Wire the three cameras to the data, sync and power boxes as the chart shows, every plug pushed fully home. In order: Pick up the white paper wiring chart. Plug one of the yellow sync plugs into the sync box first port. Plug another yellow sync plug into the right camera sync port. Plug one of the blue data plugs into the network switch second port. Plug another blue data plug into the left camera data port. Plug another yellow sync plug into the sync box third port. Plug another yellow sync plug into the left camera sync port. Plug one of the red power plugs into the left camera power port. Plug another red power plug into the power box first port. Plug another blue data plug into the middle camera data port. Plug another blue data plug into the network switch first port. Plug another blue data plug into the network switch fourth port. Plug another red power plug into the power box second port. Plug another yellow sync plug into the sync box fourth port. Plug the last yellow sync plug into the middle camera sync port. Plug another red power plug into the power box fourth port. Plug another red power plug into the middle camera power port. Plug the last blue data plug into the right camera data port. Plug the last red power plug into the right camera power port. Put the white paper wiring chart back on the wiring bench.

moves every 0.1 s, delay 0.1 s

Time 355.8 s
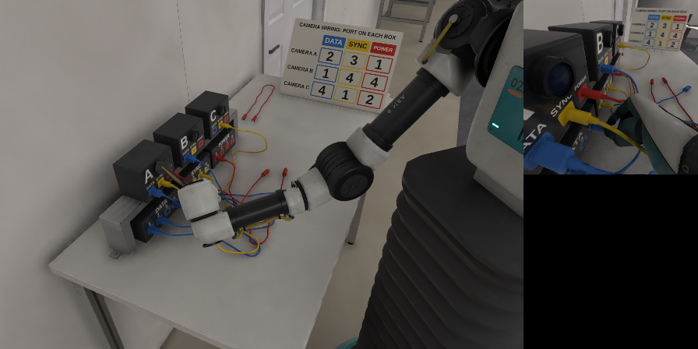C538 R454668439450583526545499589000t515538624i516556625m506544573r490541563l479539558e548619411

Rm500500502r500500502l500500502
Rm500500501r500500502
hold
Rr500499501
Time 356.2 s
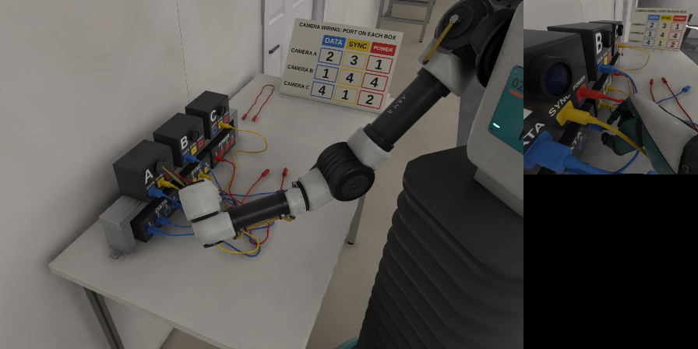C538 R454668439450583526545499589009t515530624i515563625m506544574r490541566l479539559e549619411

R503500500
R503501500
R504503501
R504503501
R504502502
